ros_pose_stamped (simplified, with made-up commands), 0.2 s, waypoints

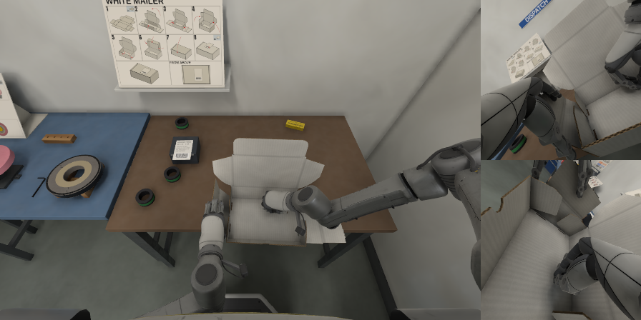R 482 -124 19, 20 -9 -98, 40 92 0, 0, tips 18 45 133, 22 53 133, 6 51 131, -11 51 130. L 405 70 92, 51 2 -86, -86 -7 -51, 104, tips 9 10 133, 25 -112 135, 8 -113 135, -9 -111 131. Base. Head 0 52. Camera 126 0 779, 62 0 -78, 0 -100 0
right_pose: {position: {x: 0.4822, y: -0.1236, z: 0.0186}, orientation: {x: 0.201, y: 0.974, z: -0.022, w: 0.107}}
right_gripper: {position: 0.0000}
right_thumb: {thumb_x: 0.0177, thumb_y: 0.0446, thumb_z: 0.1327}
right_index: {index_x: 0.0222, index_y: 0.0535, index_z: 0.1333}
right_middle: {middle_x: 0.0063, middle_y: 0.0510, middle_z: 0.1311}
right_ring: {ring_x: -0.0110, ring_y: 0.0512, ring_z: 0.1301}
left_pose: {position: {x: 0.4051, y: 0.0704, z: 0.0925}, orientation: {x: -0.707, y: 0.655, z: -0.187, w: 0.190}}
left_gripper: {position: 0.1037}
left_thumb: {thumb_x: 0.0087, thumb_y: 0.0102, thumb_z: 0.1330}
left_index: {index_x: 0.0251, index_y: -0.1124, index_z: 0.1348}
left_middle: {middle_x: 0.0083, middle_y: -0.1128, middle_z: 0.1351}
left_ring: {ring_x: -0.0092, ring_y: -0.1112, ring_z: 0.1314}
base: {forward: 0.0000, left: 0.0000, turn_left: 0.000}
head: {pan: 0.000, tilt: 0.899}

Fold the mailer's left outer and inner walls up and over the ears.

right_pose: {position: {x: 0.4820, y: -0.1230, z: 0.0155}, orientation: {x: 0.199, y: 0.974, z: -0.022, w: 0.104}}
right_gripper: {position: 0.0002}
right_thumb: {thumb_x: 0.0207, thumb_y: 0.0705, thumb_z: 0.1201}
right_index: {index_x: 0.0213, index_y: 0.0413, index_z: 0.1275}
right_middle: {middle_x: 0.0058, middle_y: 0.0506, middle_z: 0.1314}
right_ring: {ring_x: -0.0110, ring_y: 0.0508, ring_z: 0.1291}
left_pose: {position: {x: 0.4122, y: 0.0661, z: 0.0813}, orientation: {x: -0.681, y: 0.714, z: -0.119, w: 0.111}}
left_thumb: {thumb_x: 0.0090, thumb_y: 0.0105, thumb_z: 0.1330}
left_index: {index_x: 0.0251, index_y: -0.1123, index_z: 0.1346}
left_middle: {middle_x: 0.0065, middle_y: -0.1125, middle_z: 0.1353}
left_ring: {ring_x: 0.0003, ring_y: -0.0989, ring_z: 0.1329}
base: {forward: 0.0001, left: 0.0000, turn_left: 0.000}
head: {pan: -0.001, tilt: 0.899}
